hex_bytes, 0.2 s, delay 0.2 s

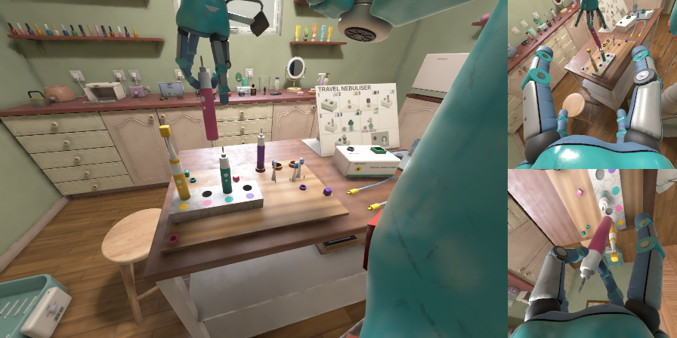R -96 39 368, -20 97 16, -78 -6 -62, 18, tips 0 -16 122, 76 0 122, 0 15 122, -84 0 118. L -356 -70 -8, 49 40 78, 86 -40 -33, 126, tips 0 73 123, 73 0 123, 0 -73 123, -73 0 123. Base. Head -49 33. Camera 350, 0 55 84, 100 0 0

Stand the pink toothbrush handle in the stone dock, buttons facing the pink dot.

86185597E78979B65BF95800800800800800800800800800800800800800800800800800800000800800800800800800800800800800800800800800800800800
